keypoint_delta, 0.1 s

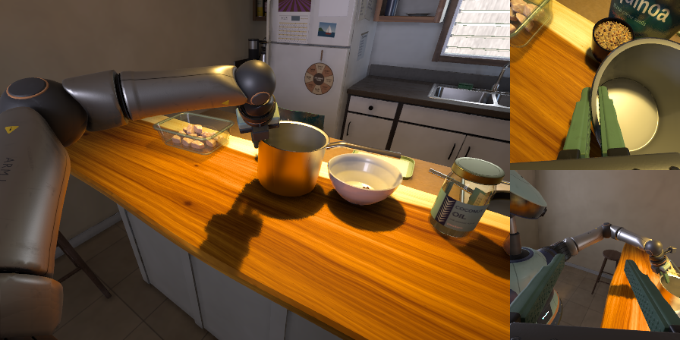R 263 8 69, -95 8 30, 30 -6 95, 80. L 13 273 574, 6 77 64, 99 -14 8, 9. Camera 1448, 0 52 85, 100 0 0

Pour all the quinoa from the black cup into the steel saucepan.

R500500500 L495491497491502499507499501
